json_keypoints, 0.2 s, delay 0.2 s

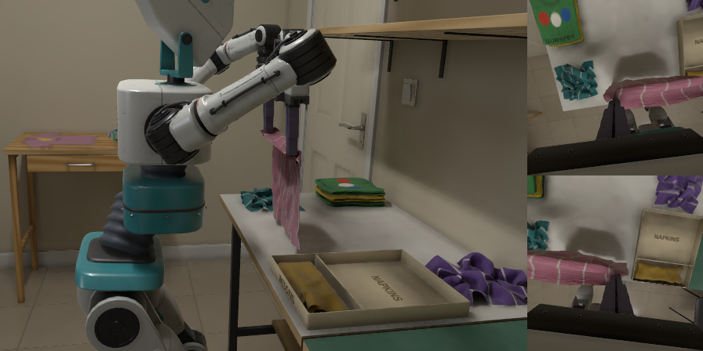R 349 -73 271, 5 0 -100, -1 -100 0, 2. L 351 179 288, 5 0 -100, -2 -100 0, 2. Base. Camera -30 -1318 513, 23 94 -23, 97 -23 5
{"right": {"points": [342.9, -72.3, 390.8, 348.8, -61.7, 270.9, 348.5, -83.4, 270.9]}, "left": {"points": [345.3, 179.7, 408.2, 350.6, 168.3, 288.3, 350.9, 190.4, 288.3]}, "base": [0.0, 0.0, 0.000]}

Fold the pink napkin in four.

{"right": {"points": [360.6, -70.3, 367.3, 366.5, -60.7, 247.4, 366.2, -80.7, 247.4]}, "left": {"points": [363.6, 181.9, 386.3, 369.0, 171.6, 266.5, 369.3, 191.6, 266.4]}}
